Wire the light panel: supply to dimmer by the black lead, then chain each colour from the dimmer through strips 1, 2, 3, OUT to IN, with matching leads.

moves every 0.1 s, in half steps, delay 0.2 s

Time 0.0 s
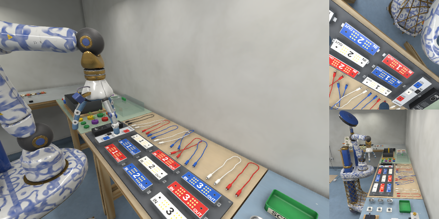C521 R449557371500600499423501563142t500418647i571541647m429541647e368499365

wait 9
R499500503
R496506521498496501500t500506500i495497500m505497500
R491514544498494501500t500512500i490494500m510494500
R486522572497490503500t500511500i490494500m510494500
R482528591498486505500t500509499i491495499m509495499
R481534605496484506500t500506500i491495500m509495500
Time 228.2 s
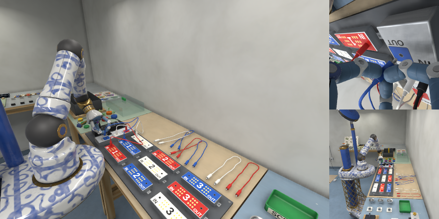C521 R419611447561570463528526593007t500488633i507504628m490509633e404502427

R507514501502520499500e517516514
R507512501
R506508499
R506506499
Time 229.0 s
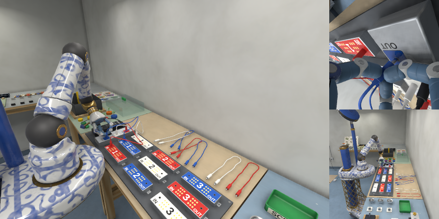C521 R421615447556571457537524590007t500488633i507504627m490509633e407506429

R498504501511500510500i500499500
R496504502516500515500t500504497m503496497
R496504502513500514500t500505497i499499499m504495497
Ri500501502m505495496
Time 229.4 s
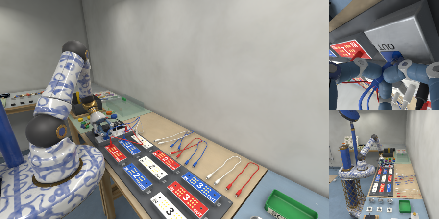C521 R421616447551577463536520591007t500488633i507504627m489508633e408502426

hold
R498502501501502502500
hold
hold
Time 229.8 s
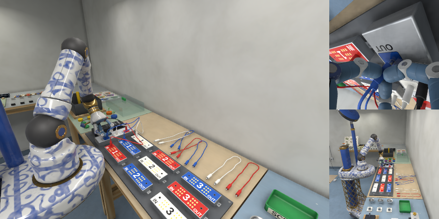C521 R421616447548580465536519591007t500488633i507504628m489508633e409501425

R496502502503500501500t500507496i499499500m508495495
R494502505503500503500t500507495i498498499m509495494
R490502507506500504500
R489504509507500506500m508494494
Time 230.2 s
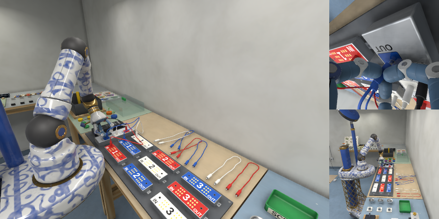C521 R420616448547581466536518592006t500488633i507504628m489509633e410501424

R492504506507498506500
hold
R500504500
R500506500i499500500m507491494
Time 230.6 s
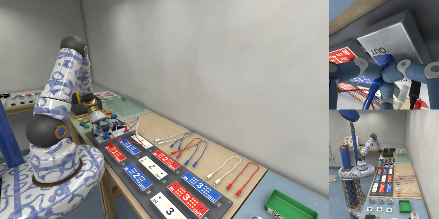C521 R419617449545584469534516593006t500489633i506503628m490510633e410499423

hold
hold
hold
R500504500497500499500t500508495i499498499m509491493
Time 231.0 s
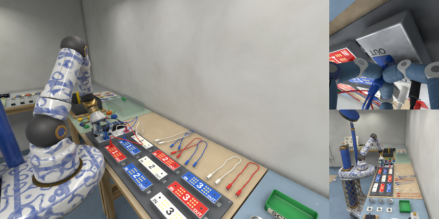C521 R419617449545584469534516593006t500489632i506504628m490510633e410500423

R500504500497500497500t500509494i498498499m510490492
hold
hold
R500506500
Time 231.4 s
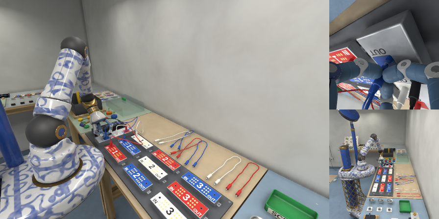C521 R419617449546583468535517592006t500489632i506503628m490510633e409500424

R500508500
hold
hold
R500502500t500507496m508492494
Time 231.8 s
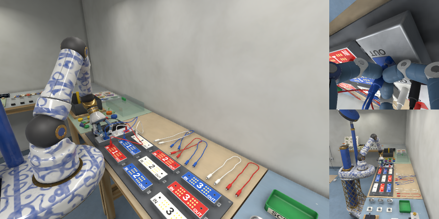C521 R419617449546583468535516592006t500489632i506503628m490510633e409501424

R500498500500502504500t500502499i499499500m503497498
R502488499507508525500t500499500i501500500m499500500
R504476498515514548500t500498500i501501500m499501500
R507470497530510552500t500498500i502502500m498501500
R509474496540504545500t500497499i503502500m498501499
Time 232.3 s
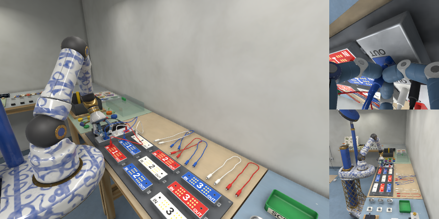C521 R419616449535588469536518592007t500488633i506503628m489511633e415496418

R506482493543502538500t500494500i506503501m495502500
R506490493535502530500t500504500i502501505m501495500
R505494498523500518500t500505500
hold
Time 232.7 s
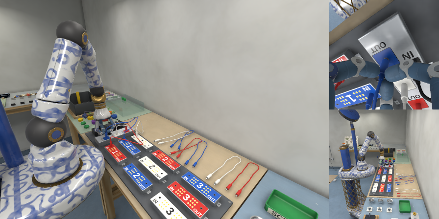C521 R419612448505600493535504594015t500483633i511506629m486512633e421486399

R500500500501500502500t500505500i496498501m504496500
Rt500505500i495497499m505497499
Ri495497499m501500499
Rt500499499i495497499
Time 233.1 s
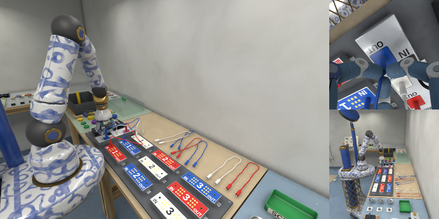C521 R419612448500600500535500594005t500490633i509505633m489506633e422486397

Ri495497500
hold
Ri499500500
Rt500504498i497498496m504497497
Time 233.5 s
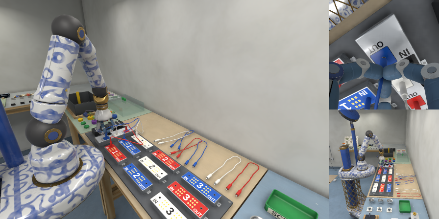C521 R420612448500600500535500594002t500490632i504502633m489507633e422486397

Rt500505497i495497494m507496495
Rt500506497i494497494m507495495
Rt500506496i493496493m509494494
Rt500507496i491495492m510493493
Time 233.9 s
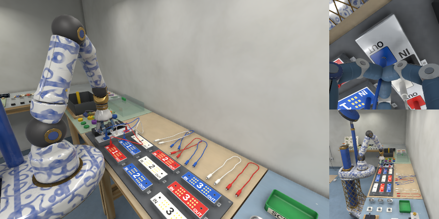C521 R419612448500600500535500594002t500491632i503502633m489507633e422486397

R500506500
R500512500t500508495m510493492
R498518501i490494491m511492492
R498524501t500509494i489493490m513492490
R498528501t500510494i488492489m515491489
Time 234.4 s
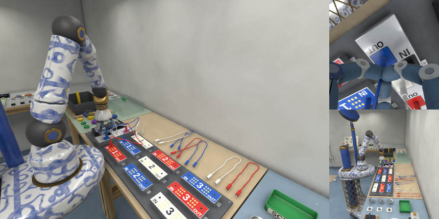C521 R420612448500600500535500594002t500491632i503502632m489507633e422486398

R499530498
R499532498
R501532497i489492491m516491491
hold
